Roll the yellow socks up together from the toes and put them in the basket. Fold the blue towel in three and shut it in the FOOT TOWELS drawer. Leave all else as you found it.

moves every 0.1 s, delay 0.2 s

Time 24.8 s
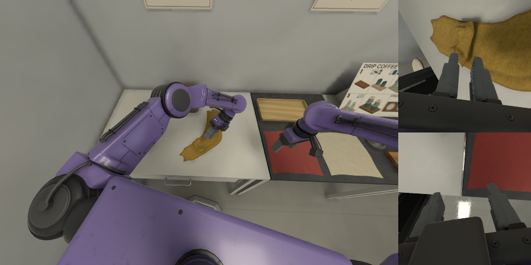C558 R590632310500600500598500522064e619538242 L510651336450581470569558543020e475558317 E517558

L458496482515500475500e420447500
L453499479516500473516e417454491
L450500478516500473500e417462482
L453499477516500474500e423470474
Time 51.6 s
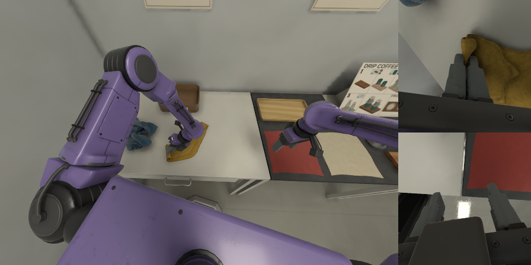C558 R589632310500600500598500522064e619539242 L458664321432571483569570518007e461547319 E517558

L508499502
L516499505
L522498507
L522495507501500497500
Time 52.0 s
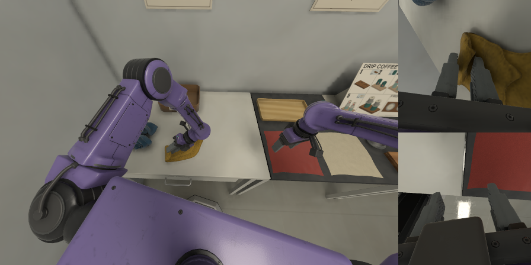C558 R590632310500600500598500522064e620539242 L461663321425563481561577515022e470552319 E517558

L516482506504500487500
L508469505507500474516e450446496
L499465504510500465500e421436492
L493470503510500461529e405446486
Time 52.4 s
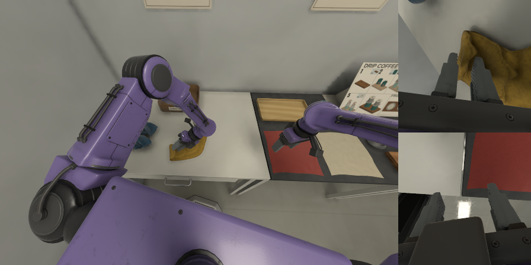C558 R589632310500600500598500522064e619539242 L468659323431571483568571517022e470550317 E517558

L489477504510500460500
L487481505510500460521
L486482505510500460500
L487482504509500463500
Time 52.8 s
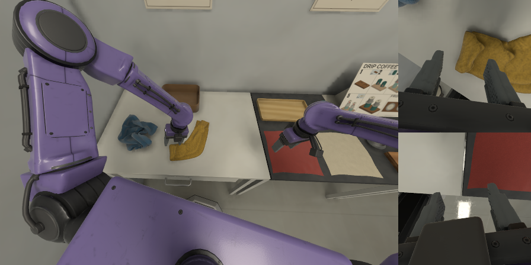C558 R590632310500600500598500522064e620539242 L466648325474597494594526524073e438529313 E517558

L493488502506500475500
L498495500503500488500
hold
hold
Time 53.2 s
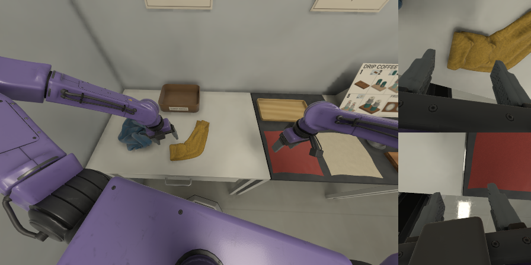C558 R590632311500600500598500522064e621539242 L462643327517598504596482524080e398532296 E517558

hold
L500516494500502499478e501508508
L500532487500504497462e503515516
L502541484500505496500e504520521
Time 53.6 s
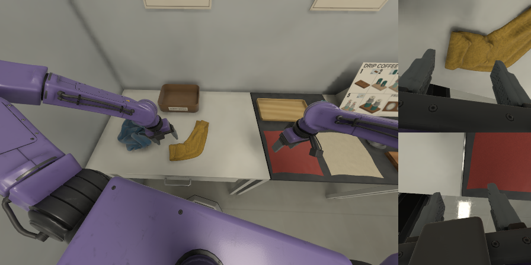C558 R589632310500600500598500522064e619539242 L462644326517598504596482523069e397533296 E517558

L503540487501504497500e505521521
L504536492
L504531496500501499495
L504524499501500497500
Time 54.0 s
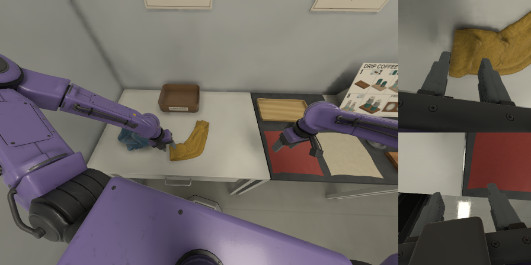C558 R590632310500600500598500522064e619539242 L463658321521598504596479518042e399539302 E517558

L503519500501500495488
L504511501502500491500
L505504501502500488490
L505500501503500487500
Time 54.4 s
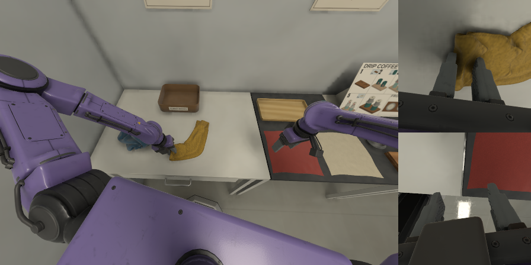C558 R590632310500600500598500522064e619539242 L464667321525597504595475518025e400547308 E517558

L506500501503500487492
L506500501503500488500
L505500501502500489500e484513488
L503499501501500492500e491509492
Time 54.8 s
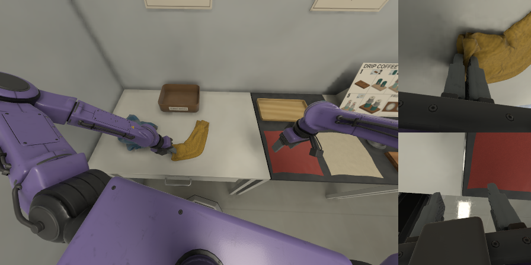C558 R590632310500600500598500522064e620539242 L466667322541591507590459517008e392552304 E517558

L502499501
hold
hold
hold
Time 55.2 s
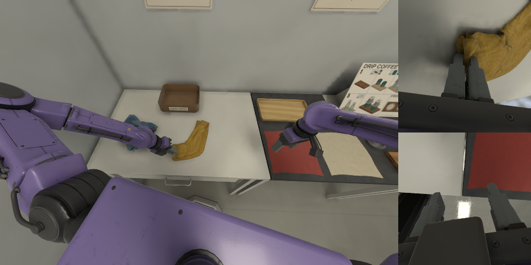C558 R590632310500600500598500522064e620539242 L467667322549587509585451516008e388556300 E517558

hold
L497489499497498515500e519477512
L493477498494497530500e547451524
L493469498492496540500e574436529
L496471499491495542500e588443527
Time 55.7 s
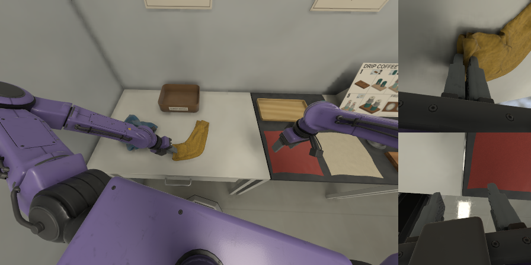C558 R590632310500600500598500522064e620539242 L467666322544589508588455517008e390554302 E517558

L504478502489493541500
L513486505487492540500
L522492507486491539500
L526494507486491538500
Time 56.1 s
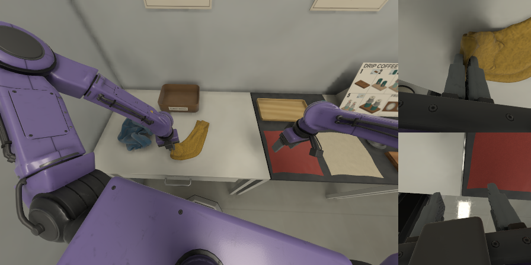C558 R589632310500600500598500522064e619539242 L465656322494600499596506526008e419533312 E517558

L526499505488491534500
L523505504489493529500
L518513505490495523500
L514518505491496519497
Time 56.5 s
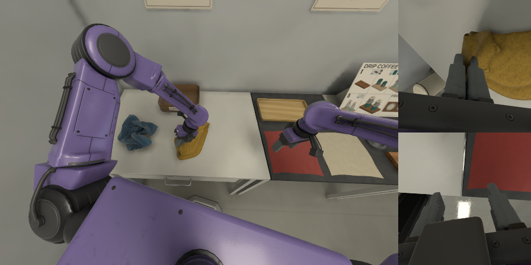C558 R589632310500600500598500522064e619539242 L474654325445581477575559531007e461544318 E517558

L512520505492496517500
L511518505494497515515
L508509503496499510500
L504500501499500504512
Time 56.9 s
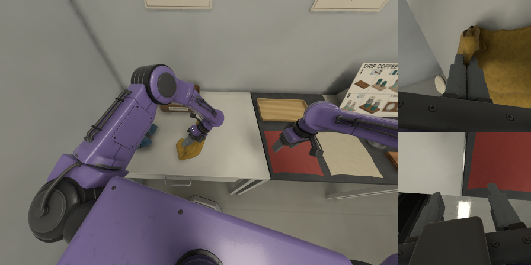C558 R590632310500600500598500522064e620539242 L480659326430563466557578527006e474559318 E517558

L505494503
L510491506
L517488509501500497500
L518484510503500493500
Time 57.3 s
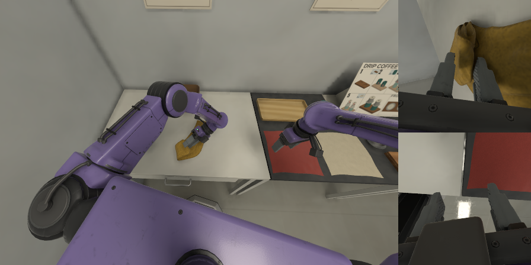C558 R590632310500600500598500522064e619539242 L482661327425556463550583525029e478566317 E517558

L511476507509500483500
L500470503515500472515e450427505
L490472500518500464500
L485479498519500461529
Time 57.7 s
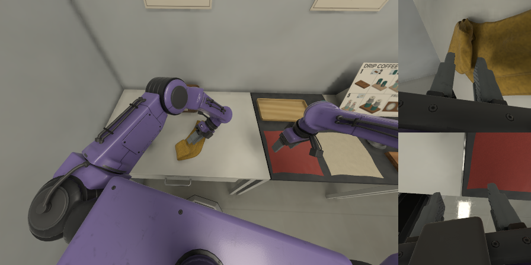C558 R589632310500600499598500522064e619539242 L488655330431564466557577529029e477560316 E517558

L481486498519500461500
L479489498518500462518
L477490497518501463500
L479490496517501465500
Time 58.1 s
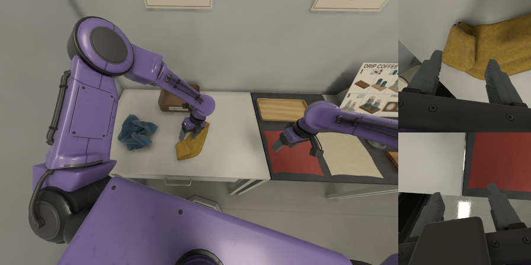C558 R590632310500600500598500522064e620539242 L482646331476596489586526543076e440529313 E517558

L487493495511501475500
hold
L500500499501500498500
hold
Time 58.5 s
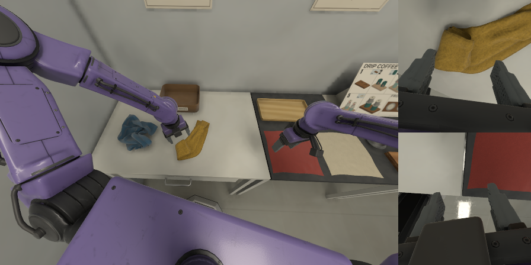C558 R590632310500600500598500522064e620539242 L476643330513599507589485544080e418525305 E517558

hold
L496517492501507498481e496509507
L491533484502514495471e495517513
L491543481502516494500e498523518
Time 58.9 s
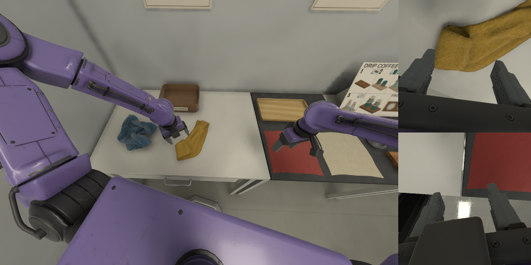C558 R589632310500600500598500522064e619539242 L475643329515599508588483543080e415525303 E517558

L495541485501514494500e499525519
L499538491e499530520
L502533497501503498488
L504523500502501496500
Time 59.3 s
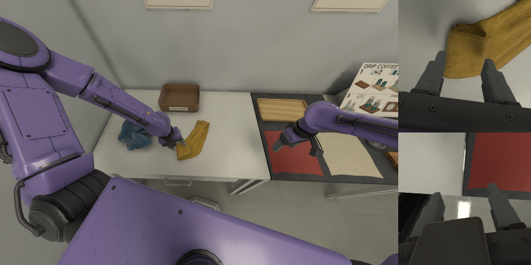C558 R590632310500600500598500522064e620539242 L473656324523597506593476527051e416533310 E517558

L505513502503500492485
L506505502503500489500
L506502502503500488490
L506501502504500487490
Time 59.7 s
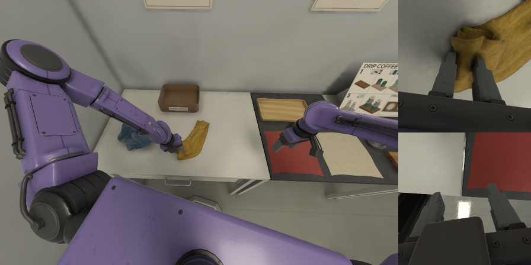C558 R590632310500600500598500522064e619539242 L474666323529596507593470523025e411545314 E517558

L506501502504500487492
L505501502503500491500
L503500501501499496495
L498494495497498505495
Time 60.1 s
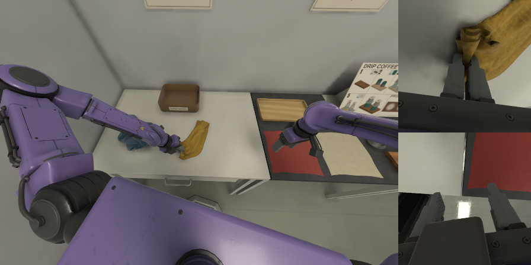C558 R590632310500600500598500522064e619539242 L477667324544589511586455522010e398555309 E517558

L492486489494496515500
L483477481491493525500e554437510
L477472478489491533500e570429504
L480474483487488535500e571445503
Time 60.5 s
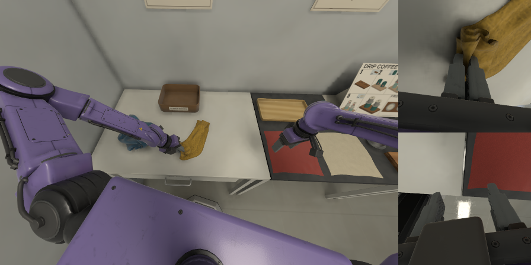C558 R590632310500600500598500522064e620539242 L476664322540591510587458525008e400551309 E517558

L489479490485486535500e565469506
L503486501482483533500
L514491510479481531500
L523493515478478530500
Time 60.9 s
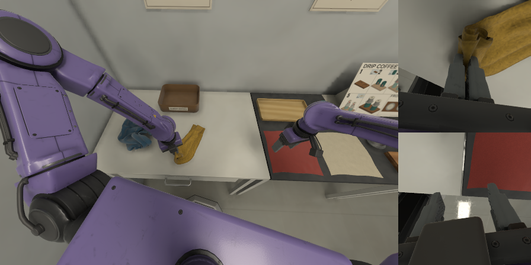C558 R589632311500600500598500522064e619539243 L469655317499600499591501541008e423531312 E517558

L526494516478478529500
L525499514480481526500
L522506513482485520500
L517514512485488516500
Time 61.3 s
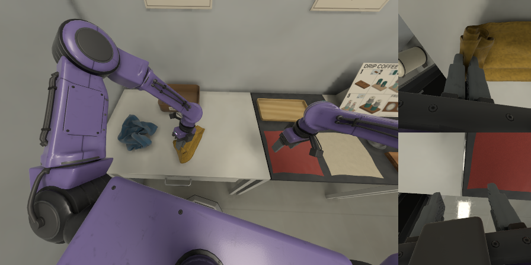C558 R590632310500600500598500522064e619539242 L477652322462585464564552557008e452542320 E517558

L514518512486490513500
L513521511487492511500
L513520511487493510512
L508513507491495508500
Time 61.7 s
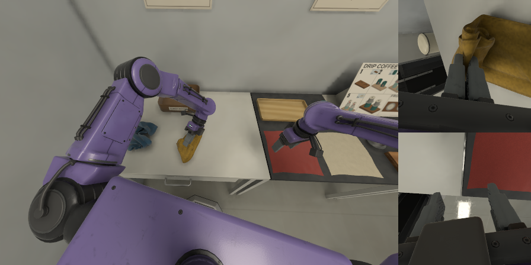C558 R590632310500600500598500522064e619539242 L484657327453566442542575551008e466563322 E517558

L503503503496497504516
L502495504
L505492508
L509489514502500499500
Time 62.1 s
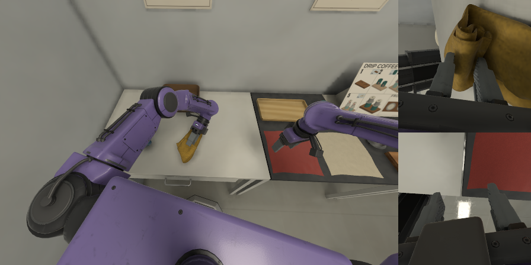C558 R589632310500600500598500522064e619539242 L487661329452555432532583545030e470574321 E517558

L512487518503500498500
L509481514510500493500
L504477507518500487500
L497473500525500483515
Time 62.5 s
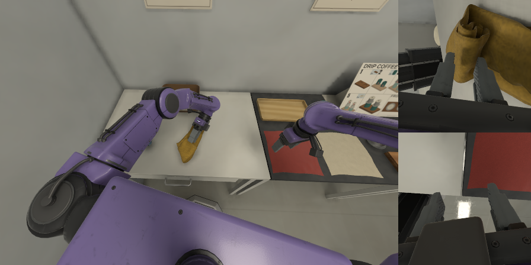C558 R590632310500600500598500522064e619539242 L490657334453558434534581548030e471572321 E517558

L492476495530501479500e451414491
L487481492533501477519
L484487489534501475500
L481490487534500475518
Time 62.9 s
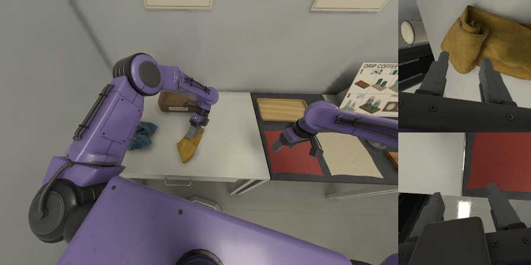C558 R590632310500600500598500522064e619539242 L489649334466582454547558567045e460548320 E517558

L481491486534500475500
L483490486532501477500e493448449
L489492488520501484500
hold
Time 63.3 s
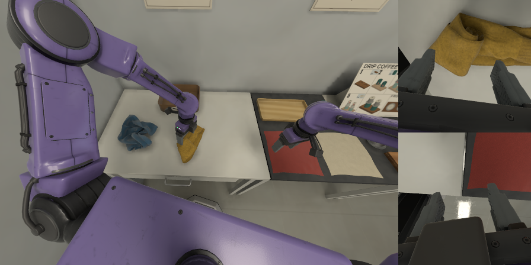C558 R590632310500600499598500522064e620539242 L482644330500600502558499582081e442518302 E517558

L500500498501500498500
L500502501
hold
L500502499500502500490
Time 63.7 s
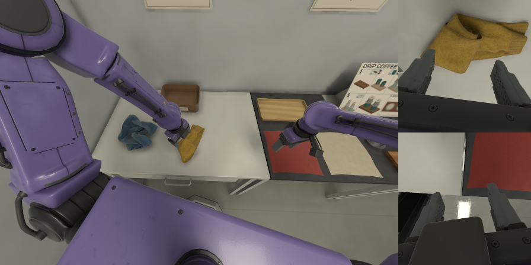C558 R590632310500600500598500522064e619539242 L480643328510598514557483580081e443514298 E517558

L498512494503515498500
L496524490505528495492
L496533486505537493500e569513499
L496534486504537493500e572524503
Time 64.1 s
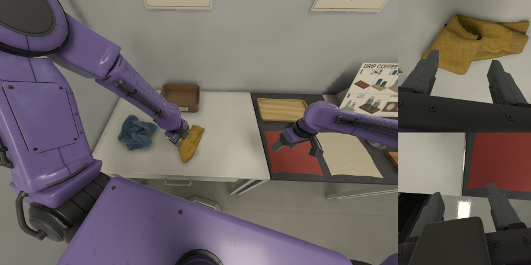C558 R590632310500600500598500522064e620539242 L479646327513598515566480573062e450515299 E517558

L499532491504526495500e552530510
L501531496503512497493e529530517
L502528500502503498500e513527519
L503524501501500497483e506523518
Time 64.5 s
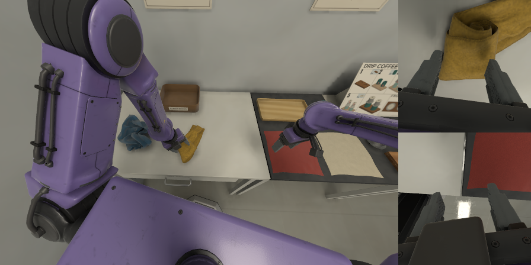C558 R589632310500600500598500522064e619539242 L478658323526596512587472540055e469524302 E517558

L504515502503499494500e503518513
L505507502504499492490e501513510
L505502502505500490490e499510508
L505502503504500490490
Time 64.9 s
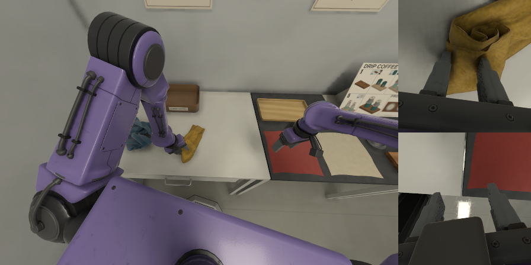C558 R590632310500600500598500522064e620539242 L479666323530594513586467539039e472531306 E517558

L505502503504500490490
L504502502503500492490
L503501501502500495490
L501499499500499500495
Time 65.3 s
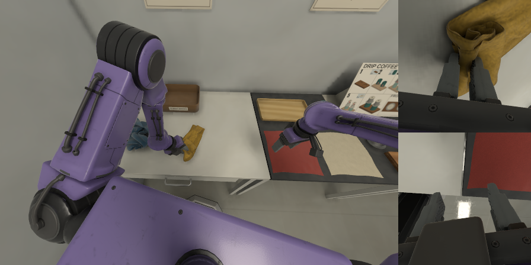C558 R590632310500600500598500522064e619539242 L481666324543588519581453536011e470535311 E517558

L493491489494496511495
L484481478487493522500
L478475471484492528500
L476473472484491529500
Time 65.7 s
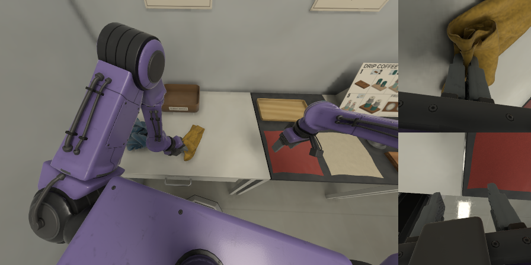C558 R590632310500600500598500522064e620539242 L481665323541589519581454538008e471533309 E517558

L482478483484490527500e431480507
L492484497483488525500e437501521
L502490506480485523500
L511492513477482524500
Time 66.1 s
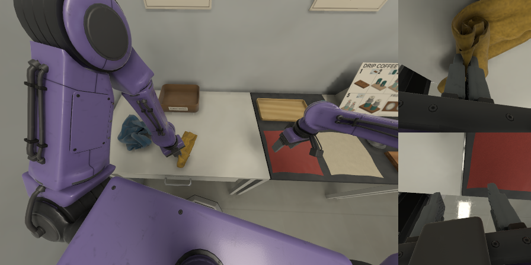C558 R589632311500600500598500522064e619539243 L473656314506600503585493553008e457519302 E517558

L517493517475480525500
L520494519474478525500
L519497518475479524500
L516504517478484519500
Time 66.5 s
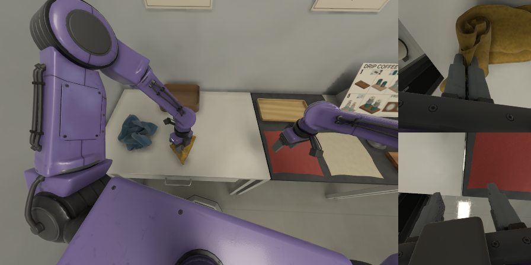C558 R590632310500600500598500522064e619539242 L477653318475592470563539567008e453534315 E517558

L514512515481489514500
L512517513484491510500
L511519512485492509500
L509518512486493508500
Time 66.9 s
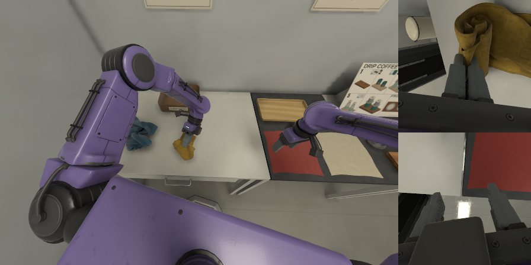C558 R590632310500600500598500522064e619539242 L482654324465574442539568563007e462549320 E517558

L507515510489494506516
L503507505494497504500
L502499503498499502509
L504493507500500500500
